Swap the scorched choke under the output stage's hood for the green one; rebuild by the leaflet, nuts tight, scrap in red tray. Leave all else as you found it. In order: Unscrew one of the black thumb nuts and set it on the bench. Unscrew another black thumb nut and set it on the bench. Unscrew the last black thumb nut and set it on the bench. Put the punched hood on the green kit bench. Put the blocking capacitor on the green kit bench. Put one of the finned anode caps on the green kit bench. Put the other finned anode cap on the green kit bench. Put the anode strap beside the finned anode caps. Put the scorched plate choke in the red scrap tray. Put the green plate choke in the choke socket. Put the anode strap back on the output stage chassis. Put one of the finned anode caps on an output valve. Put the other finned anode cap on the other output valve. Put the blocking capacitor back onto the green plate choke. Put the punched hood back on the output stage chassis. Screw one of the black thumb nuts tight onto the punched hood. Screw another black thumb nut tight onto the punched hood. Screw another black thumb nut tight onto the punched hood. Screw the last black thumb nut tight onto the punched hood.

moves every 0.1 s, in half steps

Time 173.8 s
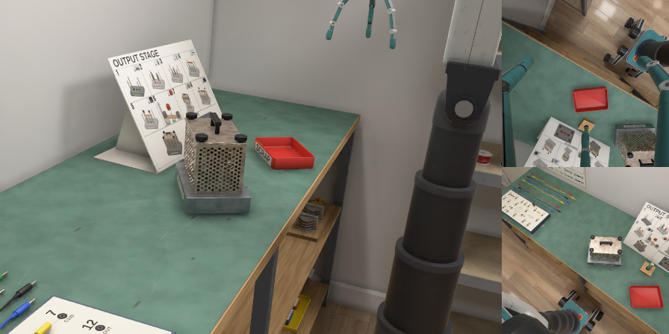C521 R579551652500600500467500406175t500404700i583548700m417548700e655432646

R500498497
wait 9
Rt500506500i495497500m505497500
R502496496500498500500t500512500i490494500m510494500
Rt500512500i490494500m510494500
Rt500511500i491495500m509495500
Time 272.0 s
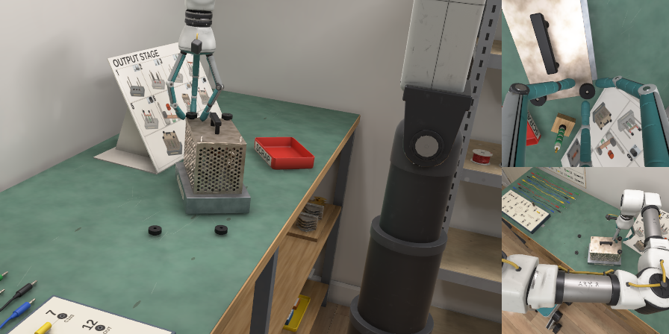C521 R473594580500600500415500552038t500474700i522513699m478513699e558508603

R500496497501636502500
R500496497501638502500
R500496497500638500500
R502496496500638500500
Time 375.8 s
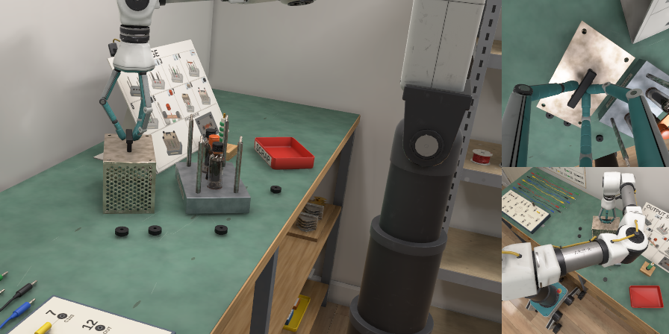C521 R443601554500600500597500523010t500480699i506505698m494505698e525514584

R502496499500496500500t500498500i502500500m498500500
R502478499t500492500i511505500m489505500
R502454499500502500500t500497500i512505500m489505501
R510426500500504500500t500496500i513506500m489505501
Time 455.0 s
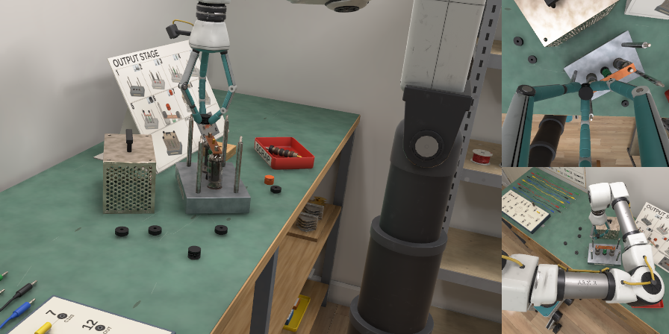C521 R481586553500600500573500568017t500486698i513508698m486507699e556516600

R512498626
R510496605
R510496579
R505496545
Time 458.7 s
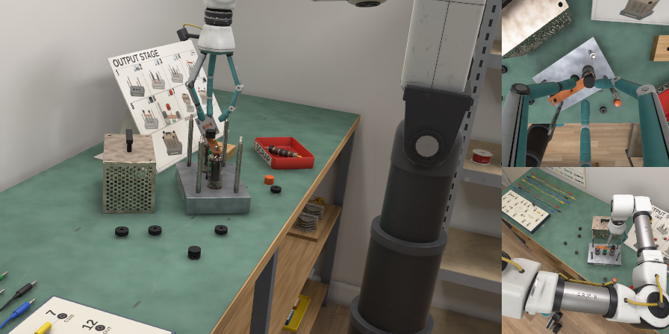C521 R483589572500600500576500564035t500476699i520512700m479512699e567513603

R500458392500528500500
R501486368499536498500
R501494361499540498500
R501498358500540500500
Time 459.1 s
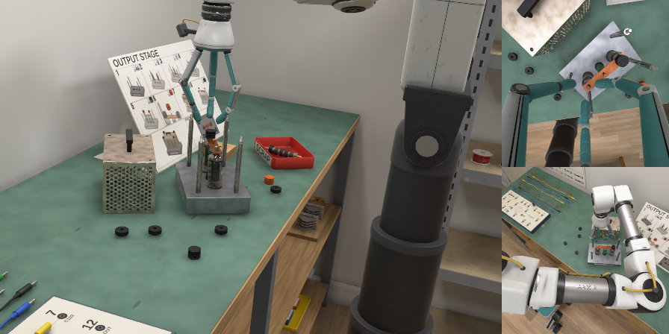C521 R483586551500600500588500548035t500476700i521512699m479512699e558516600

R502498359500540500500
R504498358500540500500
R502498359500542500500
R504498358500542500500
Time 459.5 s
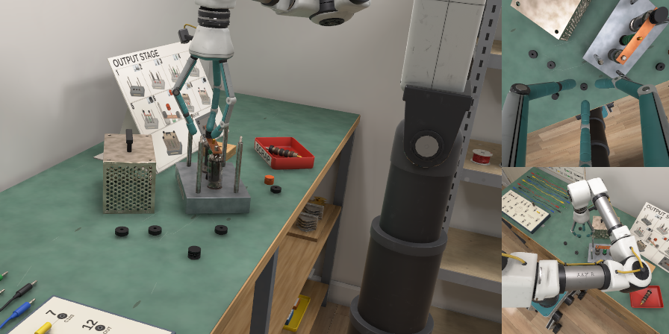C521 R483586527500600500597500526036t500476700i521512699m479512699e545524592

R502498359500540500500
R504500358500540500500e415520433
R501506361500542500500e412502432
R502532375500542500500e424502435
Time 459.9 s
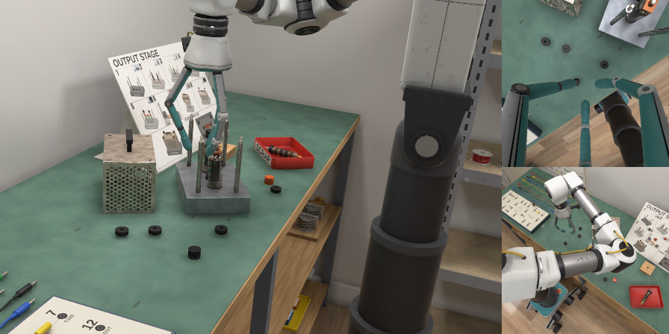C521 R483587504500600500600500502036t500476700i521512699m479512699e530529580

R503564395500542500500e454526440
R503598431500536500500
R503618462498532501500
R503628485498526501500
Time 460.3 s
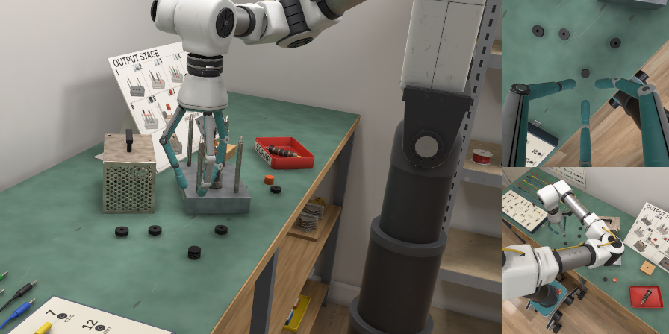C521 R483604493500600501598500481036t500476700i521512699m479512699e524535570

R503626495498522501500
R503606497498518501500
R502580499498514501500
R500546497
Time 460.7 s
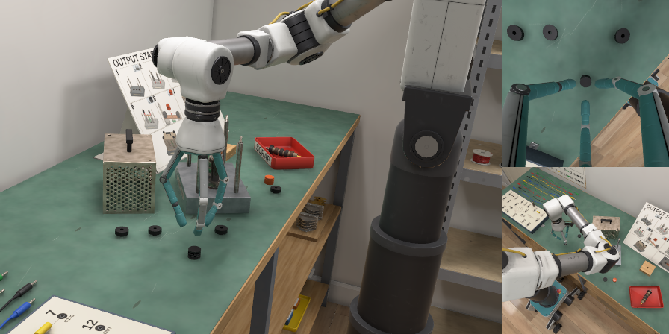C521 R483621492501600500596499471036t500476700i521512699m479512699e529542568

R502522499
hold
hold
hold
R499512496500504500500
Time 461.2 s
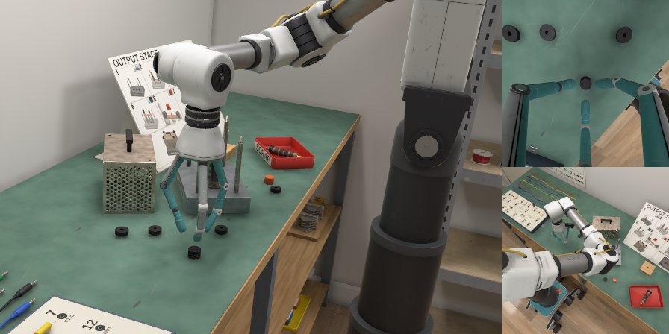C521 R483623493500600500595500470036t500476700i521512699m479512699e530544568

R499526496503508500500
R501540494
R502544496
R502542496
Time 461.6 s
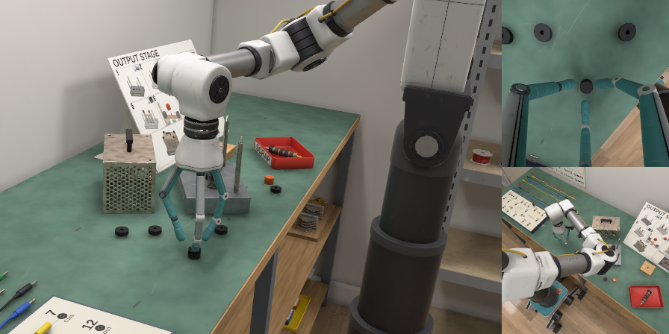C521 R483629492500600501594500467036t500476700i521512699m479512699e531546566

R500536497t500503500i499499500m502499500
R500522497498498501500t500509500i494496500m507496500
Rt500512500i491494500m510494500
R502502499t500505500i491494500m509495500
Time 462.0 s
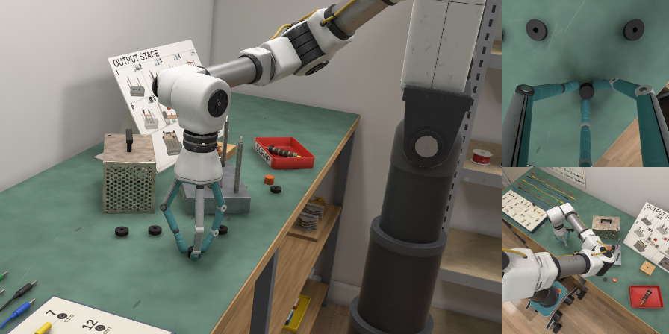C521 R483633492500600500594500467022t500484700i516509699m485509699e532547565

R502500499500496500500t500504500i496498500m500500501
Rt500505498i495498498m506497498
R500498497500496500500t500511496i489495495m512493495
Ri489494495m514492494
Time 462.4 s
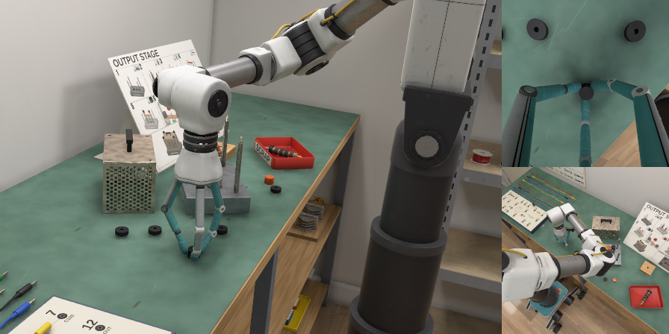C521 R483634492500600500595500469018t500487699i514508699m485508700e532547565

R502498496500498500500
Rm514492494
Ri488495496
Rm514491494
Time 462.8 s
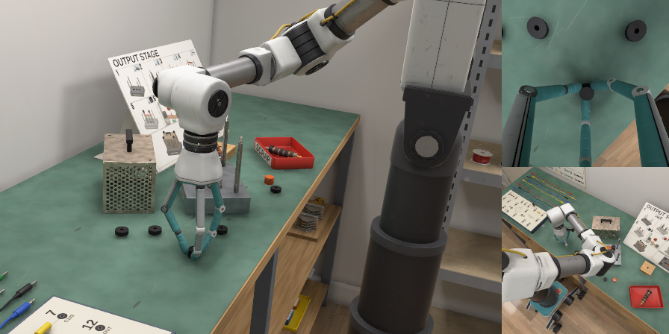C521 R483634492500600500595500470018t500487699i514508699m486509699e532547565

hold
R502486499t500509497i487494495m515491494
R502462499
R499430498i486494495m516491494
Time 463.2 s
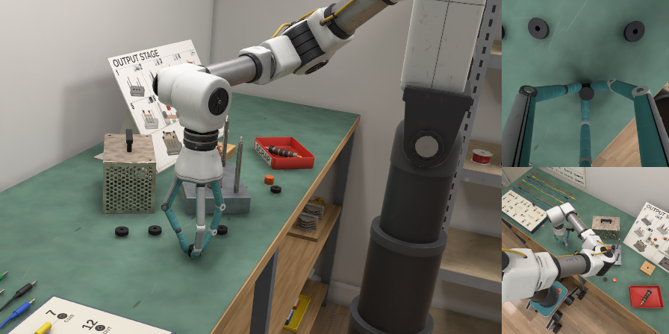C521 R483632492500600500595500470017t500487699i514508699m486508699e532547565

R499400498t500510497
R500380497m517490493
R503370497i485494495
R502366499t500511496i484493494m519489492
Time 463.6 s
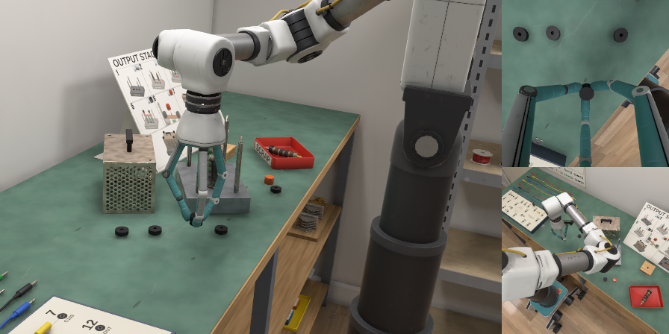C521 R483614492500600500595500470017t500487699i514508699m486508699e528541569

R503366503
R502376522m518490492
R506392549
R508418583
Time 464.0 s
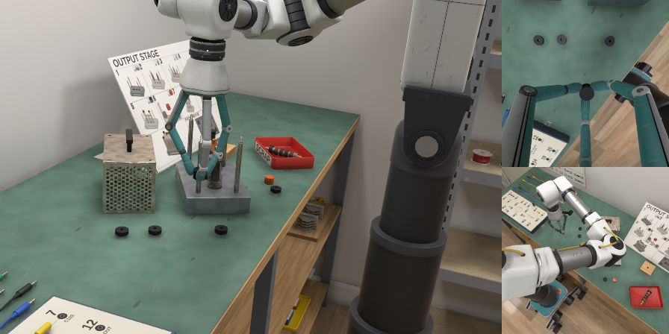C521 R483593495500600500595500470017t500488698i513508699m486508699e525533573

R512450611
R514476625
R513490634
R513496634
